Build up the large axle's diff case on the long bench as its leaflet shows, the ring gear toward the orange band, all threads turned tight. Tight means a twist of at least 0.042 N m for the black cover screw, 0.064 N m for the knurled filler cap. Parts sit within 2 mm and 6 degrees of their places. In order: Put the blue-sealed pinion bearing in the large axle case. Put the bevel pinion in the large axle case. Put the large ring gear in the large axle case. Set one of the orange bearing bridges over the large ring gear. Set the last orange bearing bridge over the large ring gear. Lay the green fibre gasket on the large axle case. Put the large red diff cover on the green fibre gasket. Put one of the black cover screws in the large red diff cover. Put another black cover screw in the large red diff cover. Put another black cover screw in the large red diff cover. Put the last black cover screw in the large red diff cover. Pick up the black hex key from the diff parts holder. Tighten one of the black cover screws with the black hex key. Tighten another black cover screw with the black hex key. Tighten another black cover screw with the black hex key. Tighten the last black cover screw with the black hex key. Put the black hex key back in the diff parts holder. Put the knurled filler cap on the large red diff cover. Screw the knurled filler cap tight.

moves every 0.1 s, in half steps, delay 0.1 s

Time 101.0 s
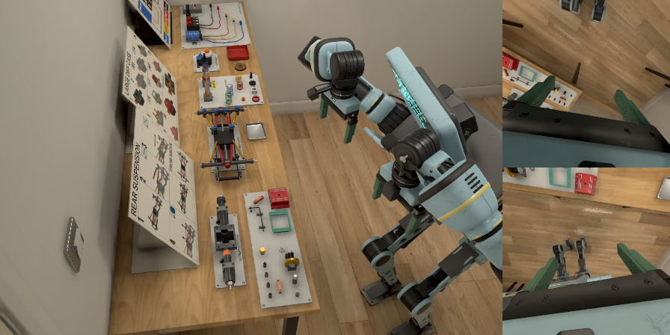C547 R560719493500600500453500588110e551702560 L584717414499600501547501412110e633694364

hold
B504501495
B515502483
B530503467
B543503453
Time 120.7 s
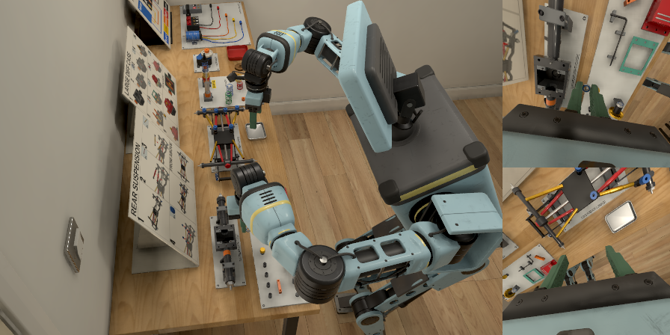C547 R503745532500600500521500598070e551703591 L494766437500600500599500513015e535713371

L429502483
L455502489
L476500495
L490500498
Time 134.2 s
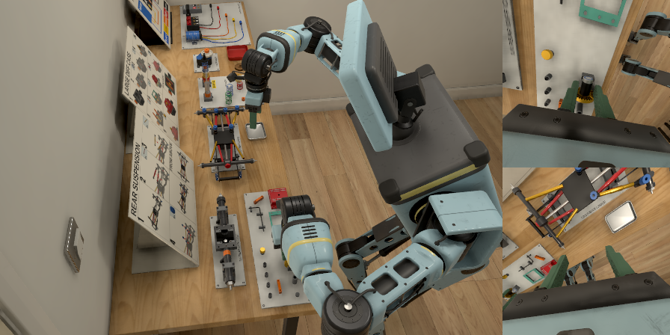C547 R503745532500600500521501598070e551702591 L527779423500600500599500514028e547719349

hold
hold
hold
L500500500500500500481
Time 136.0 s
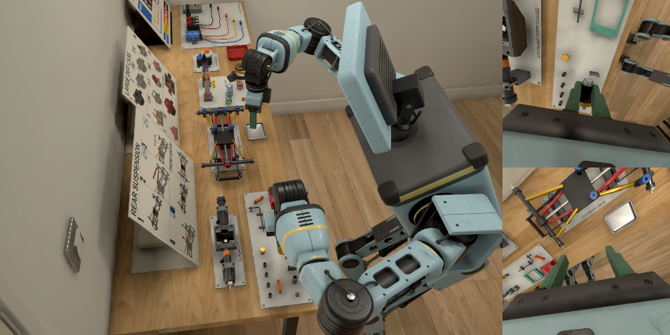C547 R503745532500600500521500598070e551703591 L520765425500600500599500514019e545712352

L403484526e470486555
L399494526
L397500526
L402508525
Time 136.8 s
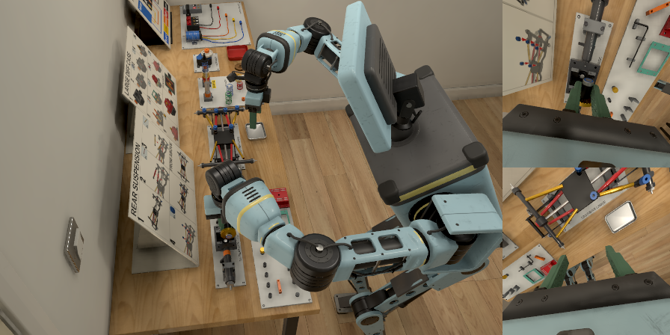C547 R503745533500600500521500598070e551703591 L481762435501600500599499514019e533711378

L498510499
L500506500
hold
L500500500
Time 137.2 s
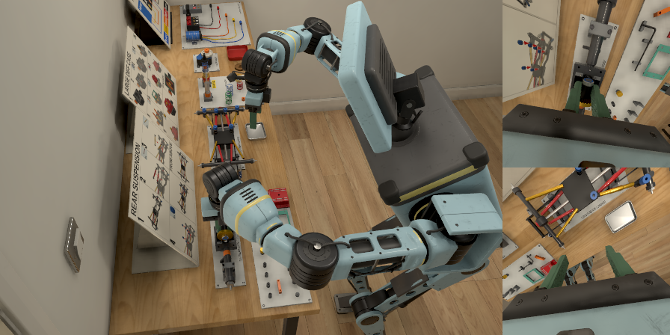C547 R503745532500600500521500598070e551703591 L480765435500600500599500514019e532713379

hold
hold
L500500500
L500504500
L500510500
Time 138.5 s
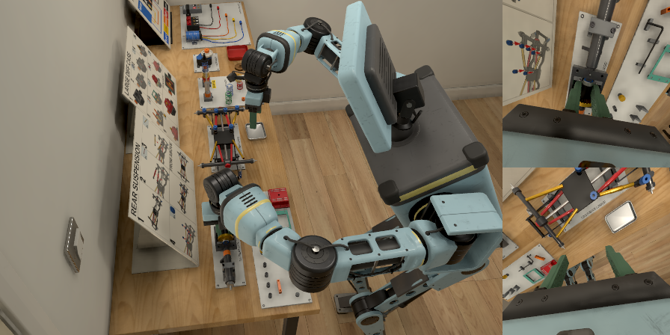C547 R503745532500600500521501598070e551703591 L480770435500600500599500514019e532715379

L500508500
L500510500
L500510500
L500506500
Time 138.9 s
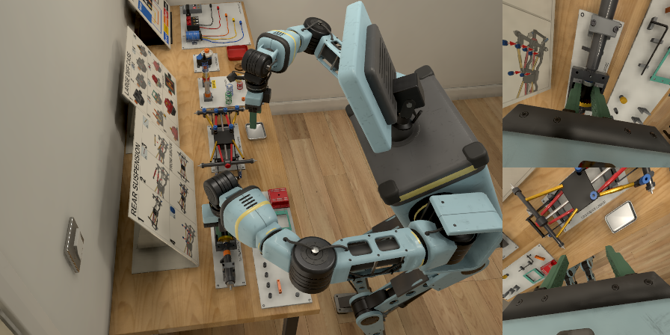C547 R503745532500600500521500598070e551703591 L480772435500600500599500514019e532716379

L500502500
hold
hold
L500502500500500500510
L500502500499500502507
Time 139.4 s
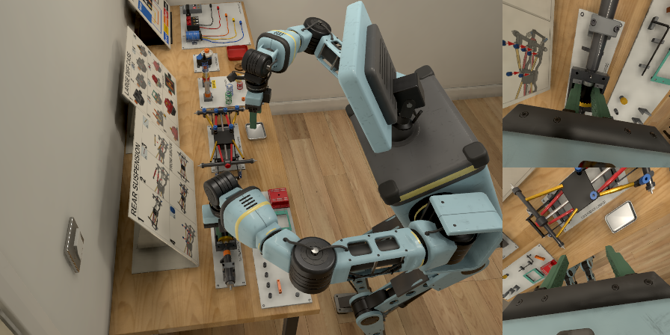C547 R503745532500600500521501598070e551703591 L480773435500600500599500514022e532717379

L500502500
hold
L500494500
L500486500
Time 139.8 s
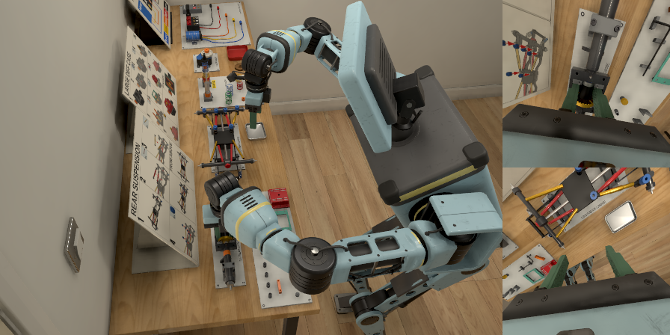C547 R503745532500600500521501598070e551703591 L480773435499600500599501514026e532717379

L500476500
L500468500
L504468510500496500500
L514476525500490500500
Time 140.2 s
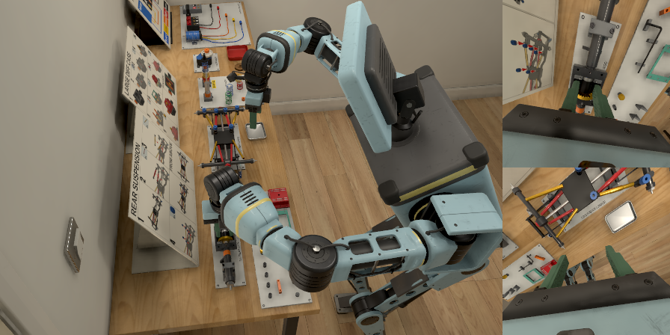C547 R503745532500600500521500598070e551703591 L480767436499600500599501514026e532714379

L526486547500482500500
L536490571500474500500
L544494584500470500500
L547498588500468500500
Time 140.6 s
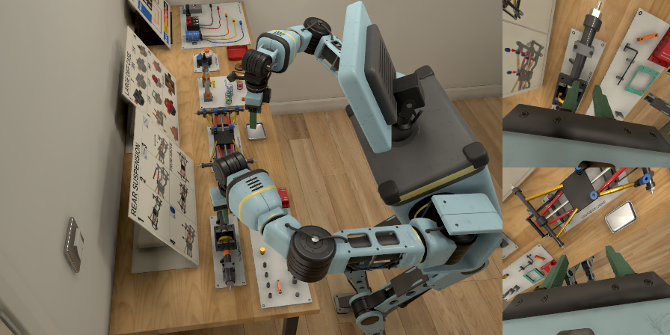C547 R503745532500600500521500598070e551703591 L487764448499600500596501529026e531712383

L546502585500466500500
L546506585500466500500e495490561
L545512582500468500500e497496561
L542522577500470500500
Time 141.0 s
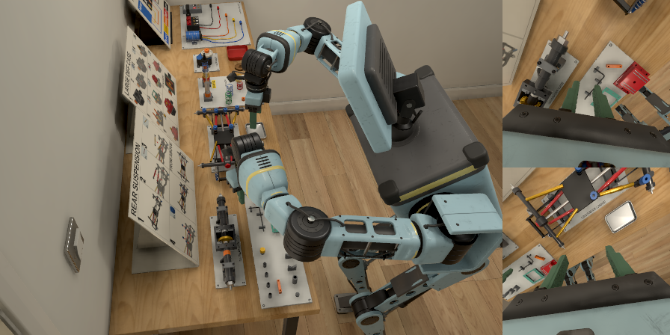C547 R503745532500600500521500598070e551703591 L497765466499600499585501552026e530711395

L535534563501474498500
L525540546500482500500
L514538529500490500500
L507532514
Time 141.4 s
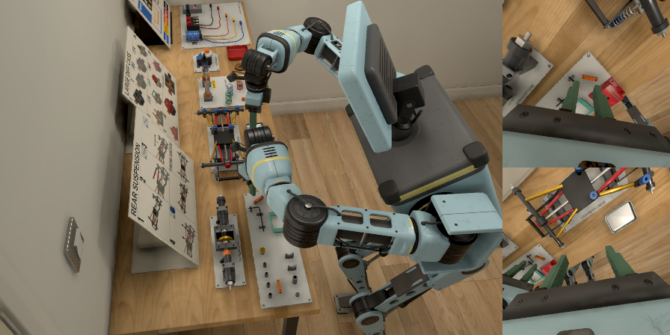C547 R503745532500600500521500598070e551703591 L504773479500600499575501566026e530714406

L503522503502498501500
L502512501
L500506500
hold
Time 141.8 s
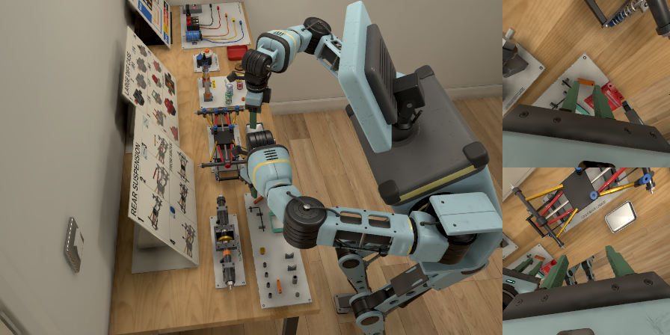C547 R503745532500600500521500598070e551703591 L504777480500600500574501567026e530717408

hold
hold
L500504500500500500520
L500510500
L502516501
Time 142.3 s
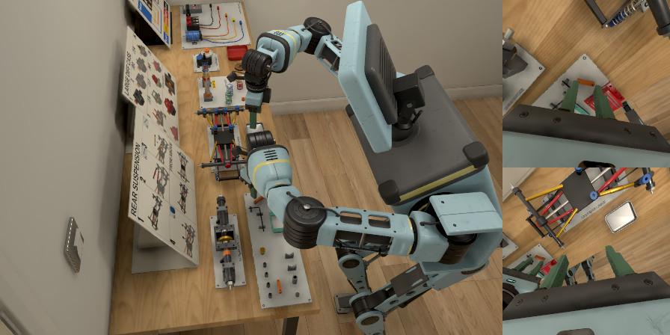C547 R503745532500600500521501598070e551703591 L504777480500600500574501567036e530717408

L502520501
L500522500
L500522500
L500518500
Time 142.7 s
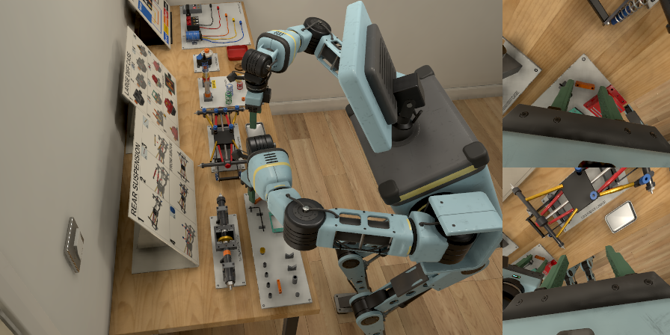C547 R503745532500600500521501598070e551703591 L504781480500600500574501567046e530719408

L500514500
hold
hold
hold
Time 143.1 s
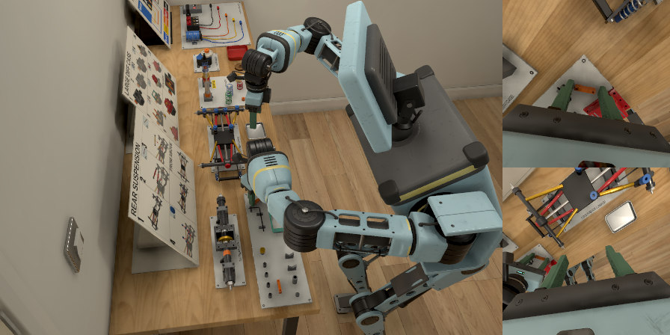C547 R503745532500600500521501598070e551703591 L504785480500600500574501567046e530721408

L500500500502500501484
hold
L500500500500500500500
hold
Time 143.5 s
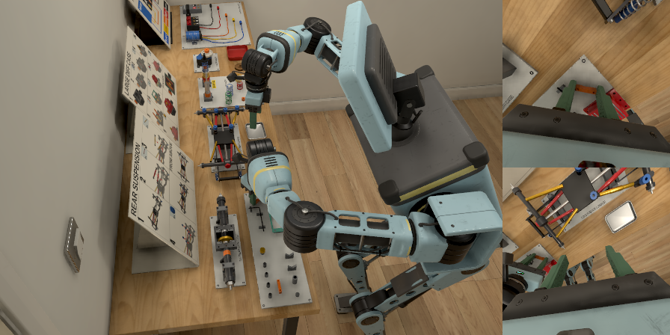C547 R503745532500600500521500598070e551703591 L504784480499600500574500567038e530721408

L500496500
L500488500
L497470497500502500490
L493444491500504500500
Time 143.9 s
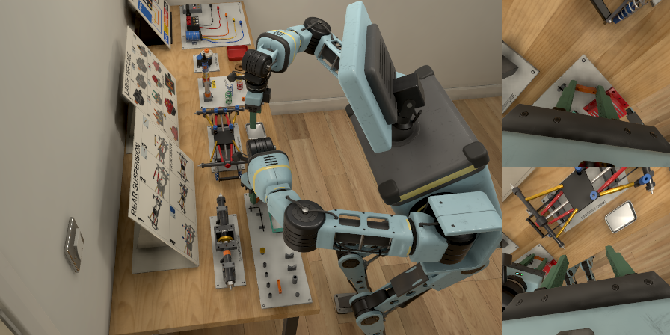C547 R503745532500600500521501598070e551703591 L505783480499600500574500567037e530721408

L487434478500508500500
L480440464500514500500
L469454449498522499500
L456464433498530499500
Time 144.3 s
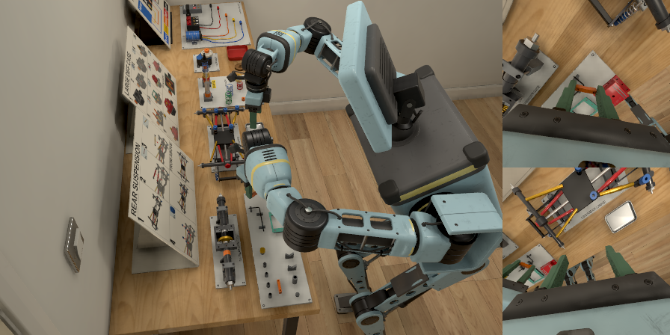C547 R503745532500600500521501598070e551703591 L501769474499600500580501560037e530714404

L450478420500534500500
L447488412500536500500
L445496411498536499500
L445500411498538499500
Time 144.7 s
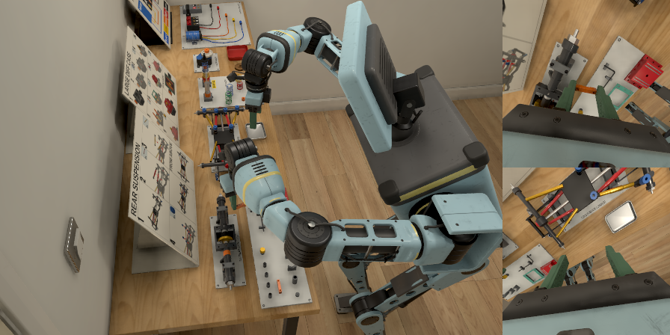C547 R503745532500600500521501598070e551703591 L490765456499600500593501538037e530712392

L453502423500534500500
L464500440500526500500
L476500463500516500500
L488500480500508500500
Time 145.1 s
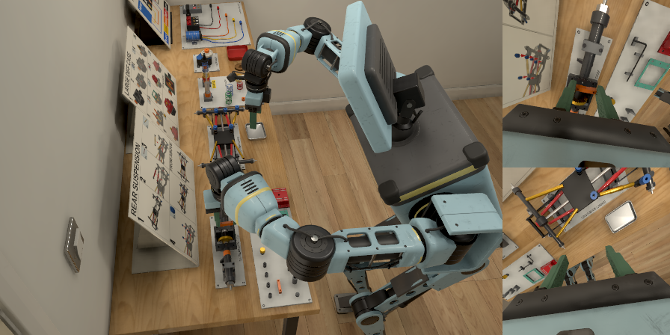C547 R503745532500600500521501598070e551703591 L480765441500600500599500516037e531713384

L496500494
hold
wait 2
L500504500
L499508502499502502500
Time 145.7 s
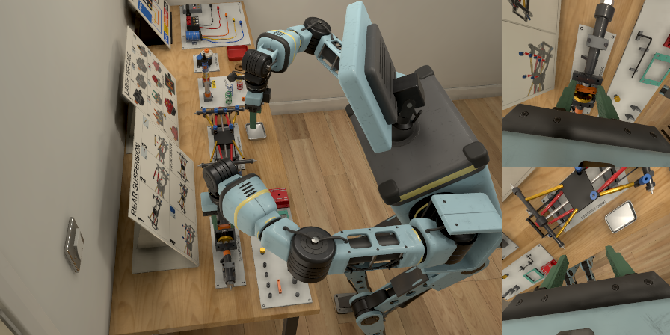C547 R503745532500600500521501598070e551703591 L479765440500600500599500514037e531713383

L499512502
L500512500
L501512498
L500512500
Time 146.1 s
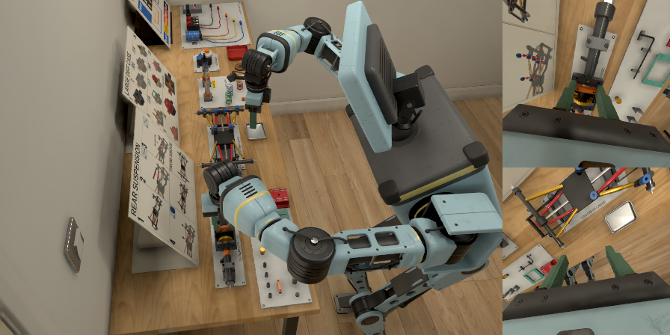C547 R503745532500600500521501598070e551703591 L479767440499600500599501513037e531714383

hold
hold
L500502500
hold
L500502500500500500510
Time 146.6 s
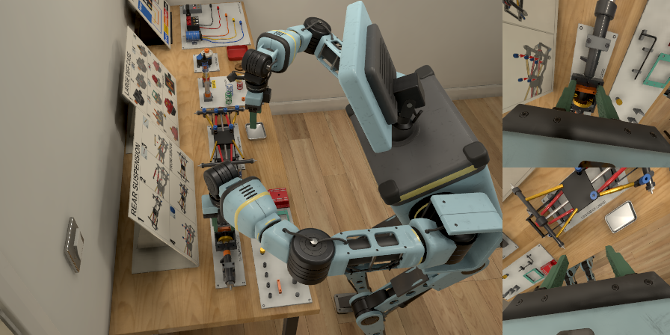C547 R503745532500600500521501598070e551703591 L479768440499600500599501513037e531714383

L500502500500500500509
hold
hold
L500498500
L500490500
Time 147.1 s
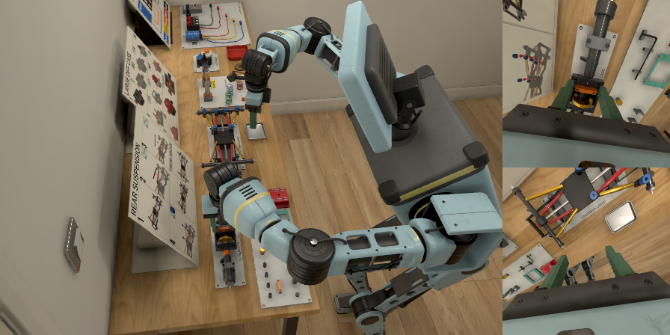C547 R503745532500600500521501598070e551703591 L479769440499600500599501513046e531715383

L501482498
L511482489500512500500
L523484479500526500500
L539488462500546500500
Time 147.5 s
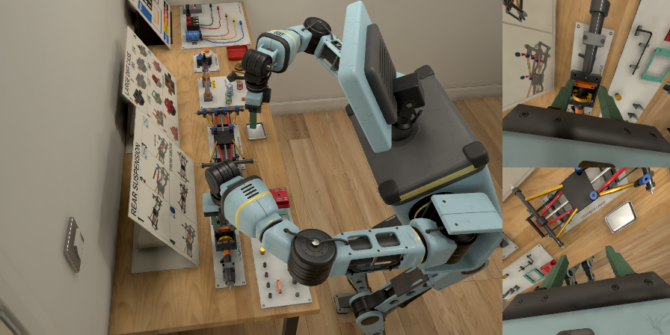C547 R503745533500600500521501598070e551703591 L481765438499600500600501507046e532713381

L553492448501562498500
L560494440501568498500
L562498441501570498500e536492422
L564500442499572497500e539496425
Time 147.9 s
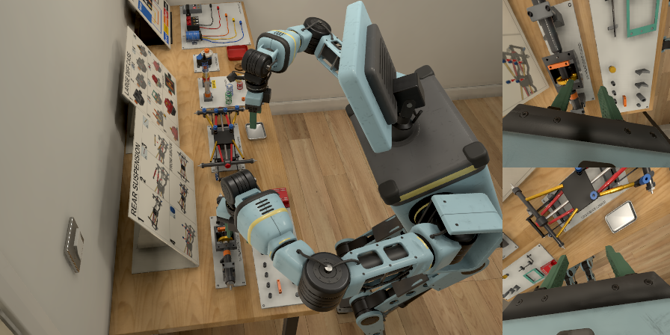C547 R503745532500600499521501598070e551703591 L492764427499600500593501462046e536712366

L564500442498570499500e542500428
L562506441499570497500
L560508442501570498500
L559520444501568498500
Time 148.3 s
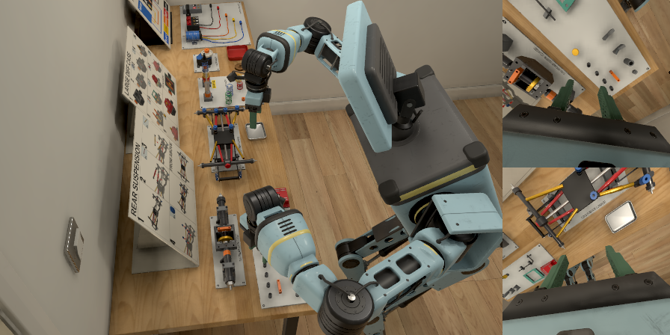C547 R503745532500600499521501598070e551703591 L506764414499600500560500420046e545712350

L556528447499564497500
L544538459499550497500
L531542471500534500500
L517538483500520500500
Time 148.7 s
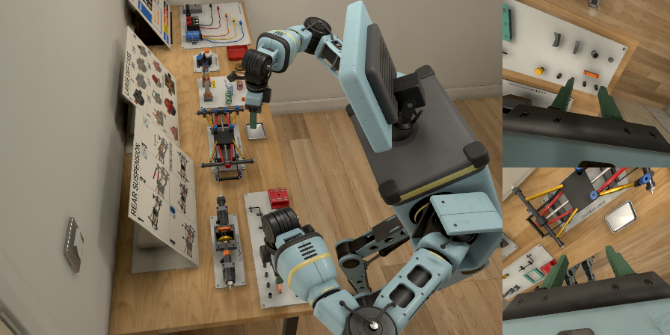C547 R503745532500600499521501598070e551703591 L517771404500600500521500402046e555716339

L507528492
L503518499
L500508500500500500500
L500502500
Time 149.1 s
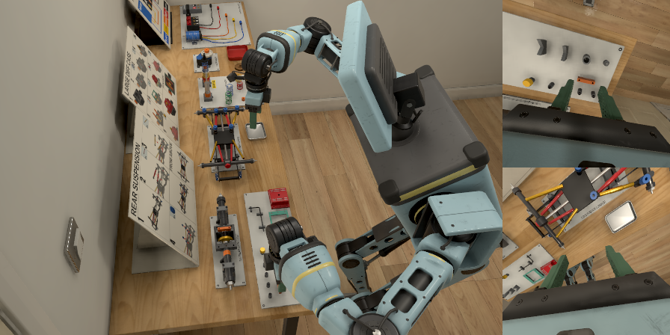C547 R503745532500600500521501598070e551703591 L518777402500600500515500401046e558720336

hold
hold
L500510500
L500520500
L500526500
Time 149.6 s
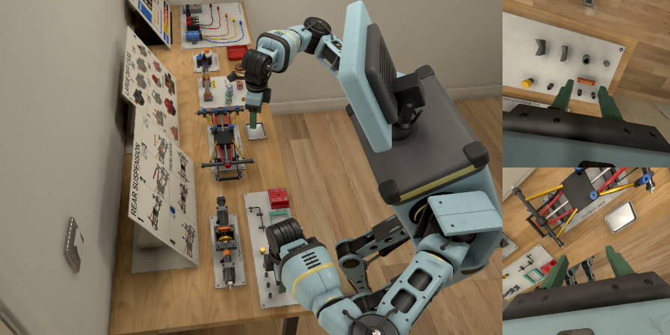C547 R503745532500600500521501598070e551703591 L518778402500600500515500401046e558720336

L500528500
L500524500e497502503
L500518500e497498503
Le499502502
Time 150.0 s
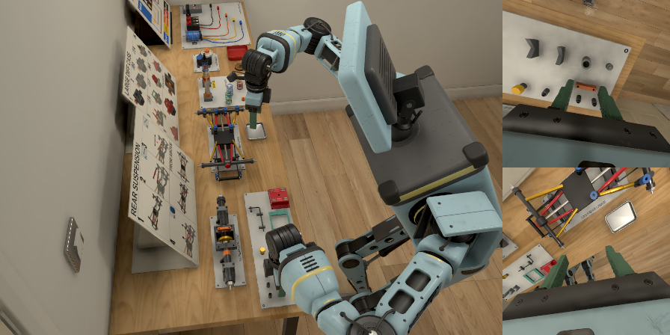C547 R503745532500600500521500598070e551703591 L518784402500600500515500401046e558722336

L500502500
hold
hold
L500500500500502500484
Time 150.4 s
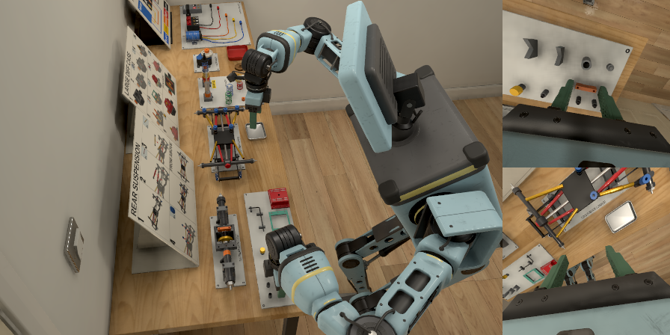C547 R503745532500600500521500598070e551703591 L518784402500600500515500401046e558723337

hold
hold
hold
L500498500
L500492500
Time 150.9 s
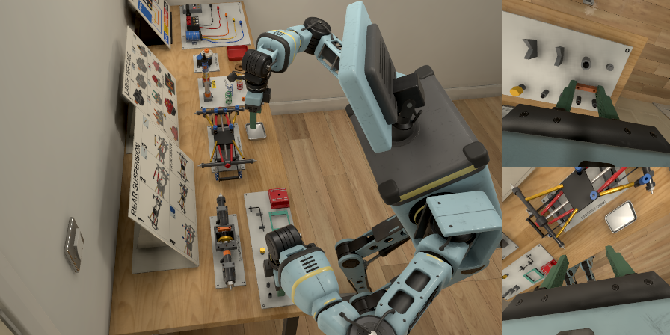C547 R503745532500600500521500598070e551703591 L518784402500600500514500401037e558723336

L499480502500498500490
L497458503500494500500
L489438506500488500500
L480434513498476499500
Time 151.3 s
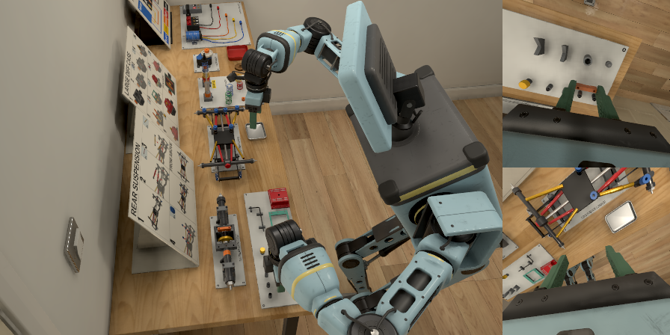C547 R503745532500600500521500598070e551703591 L518778403500600500518500402037e558721337

L470442522498464499500
L458456530500452500500
L449466536500440500500e461478543
L444478538500434500500e459482548
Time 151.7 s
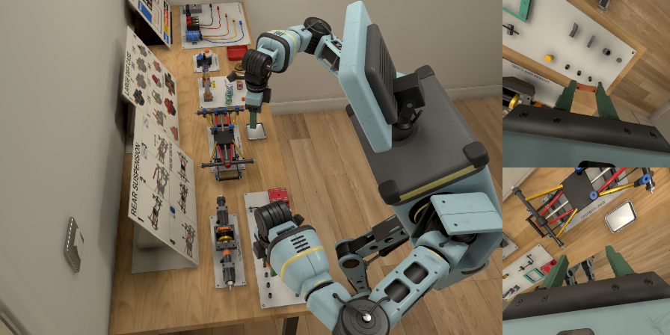C547 R503745532500600500521500598070e551703591 L510766408500600500547500412037e552715342

L443488540502432501500e460490551
L442494542501432503500e465490551
L441496541499432502500e465492555
L441500541500430500500
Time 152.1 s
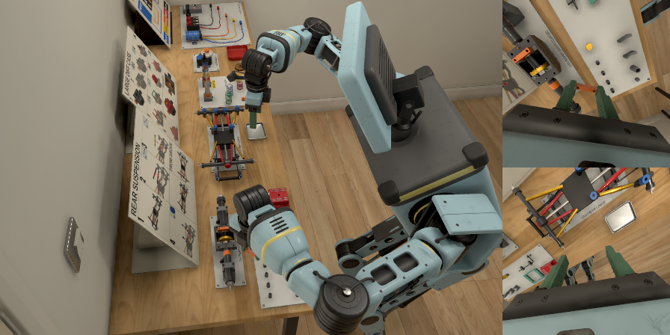C547 R503744532500600500521500598070e551703591 L498763417500600500584500446037e544712353

L443504540500430500500
L442500542499430502500
L447502537499436502500
L462506526501456503500
